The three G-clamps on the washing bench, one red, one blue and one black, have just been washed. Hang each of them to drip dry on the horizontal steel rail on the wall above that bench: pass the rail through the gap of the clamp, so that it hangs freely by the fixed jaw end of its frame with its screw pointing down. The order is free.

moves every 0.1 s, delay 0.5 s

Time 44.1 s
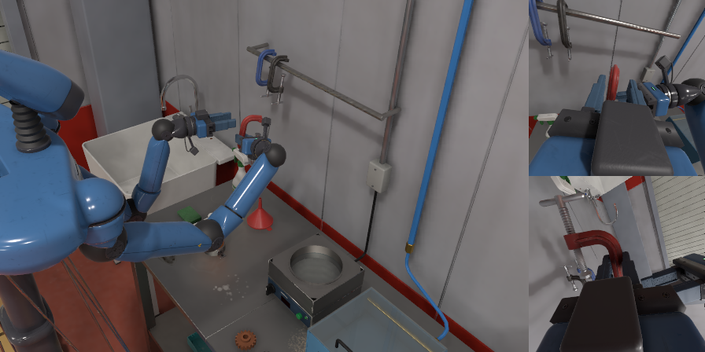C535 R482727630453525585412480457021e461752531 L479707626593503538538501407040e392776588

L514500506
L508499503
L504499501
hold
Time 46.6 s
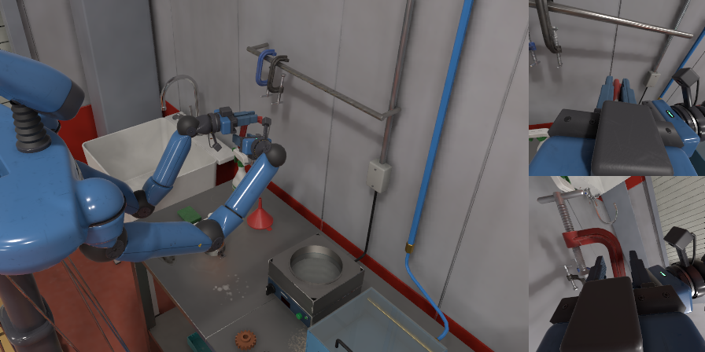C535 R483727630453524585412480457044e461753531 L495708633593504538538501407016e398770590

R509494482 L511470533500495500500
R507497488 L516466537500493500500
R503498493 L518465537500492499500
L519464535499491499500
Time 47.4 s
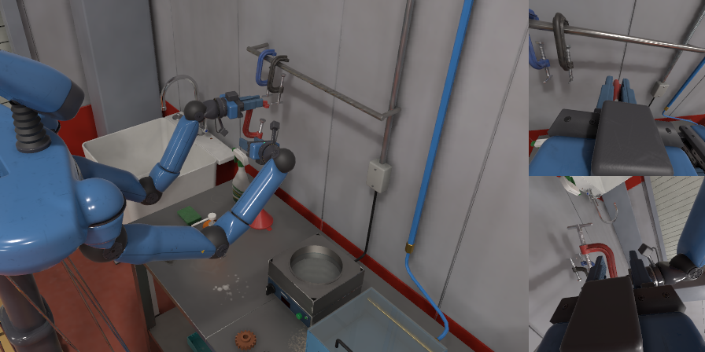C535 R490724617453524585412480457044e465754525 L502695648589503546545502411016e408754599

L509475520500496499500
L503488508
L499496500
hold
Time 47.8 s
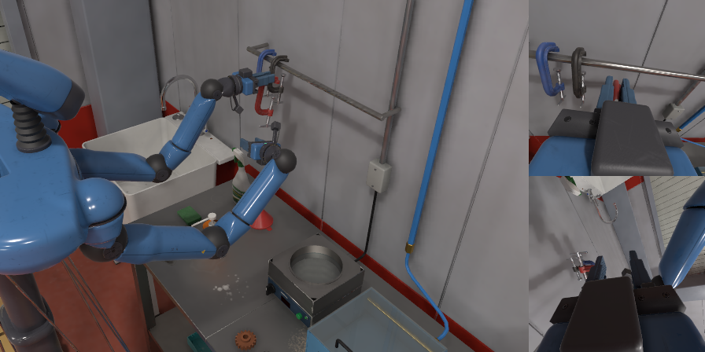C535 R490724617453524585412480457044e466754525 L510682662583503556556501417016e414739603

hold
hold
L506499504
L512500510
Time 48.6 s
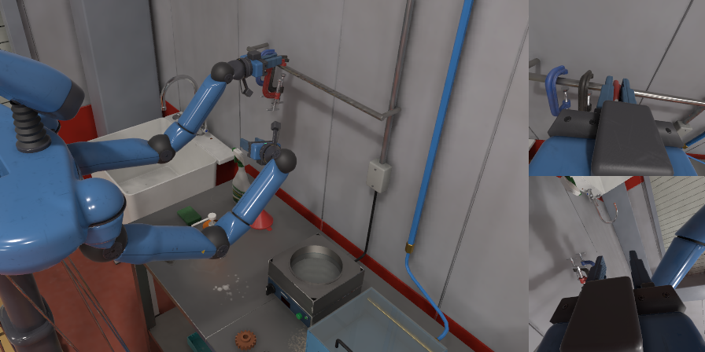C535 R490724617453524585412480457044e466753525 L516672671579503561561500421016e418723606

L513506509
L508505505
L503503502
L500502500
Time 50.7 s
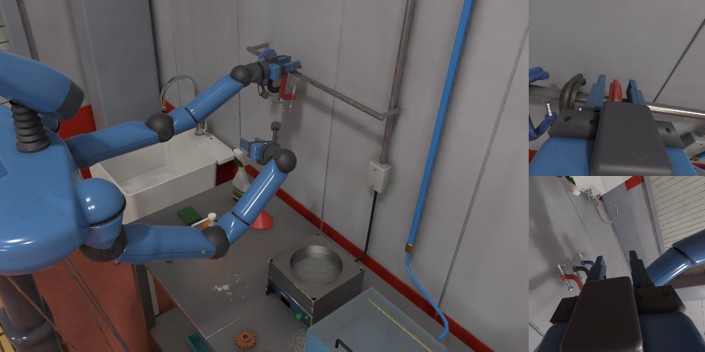C535 R490724617453524585412480457044e466753525 L530679682579503561561500421040e419707608

L471498477
L475498481
L482499487
L489500492
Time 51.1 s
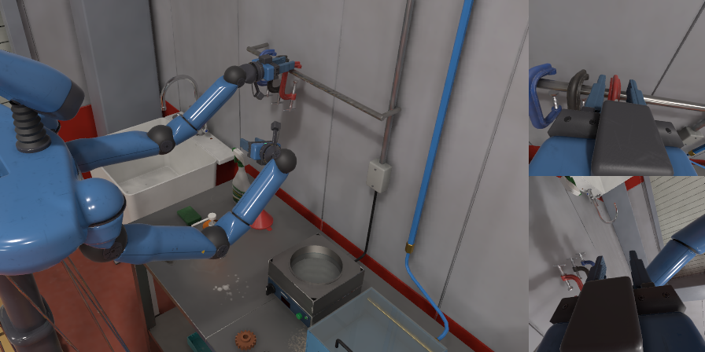C535 R490724617453524585412480457044e466753525 L522678676579503561561500421040e418723607

L495499497
hold
hold
hold
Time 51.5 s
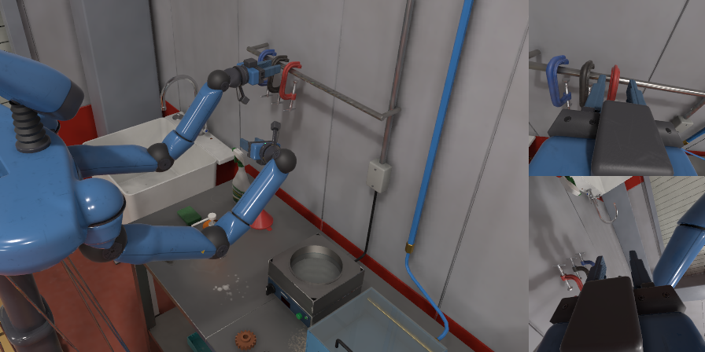C535 R489724617453524585412480457044e466753525 L510677667579503561561500420040e415735604

hold
hold
L500500500
hold
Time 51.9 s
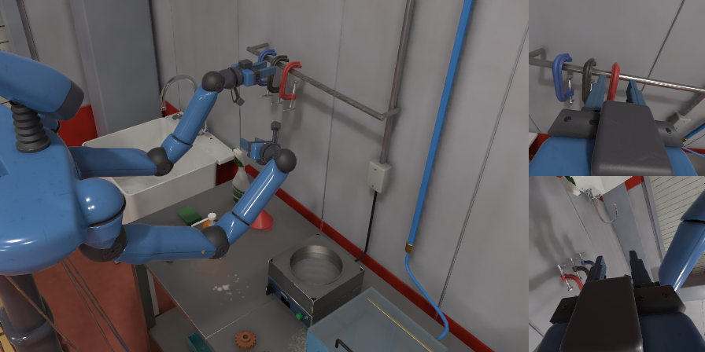C535 R490724617453524585412480457044e466753525 L508677666579503561561500421040e415736604

hold
hold
hold
hold
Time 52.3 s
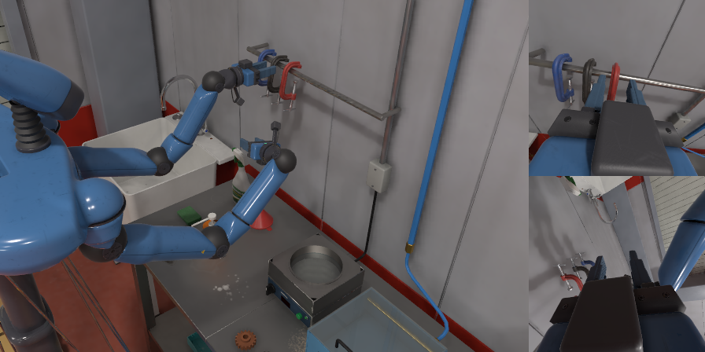C535 R490724617453524585412480457044e466753525 L508677666579503561561500421040e415736604

hold
hold
hold
hold
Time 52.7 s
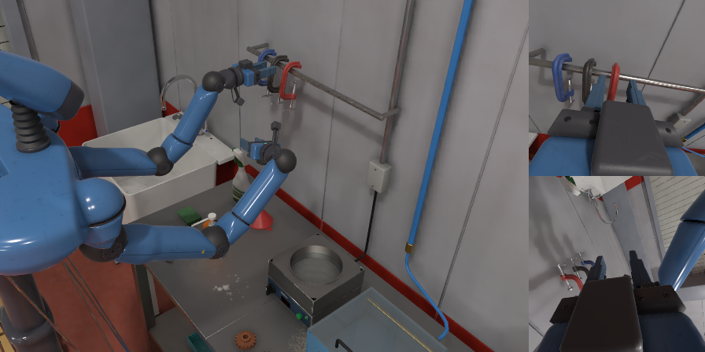C535 R490724617453524585412480457044e466753525 L508677666579503561561500421040e415736604

done
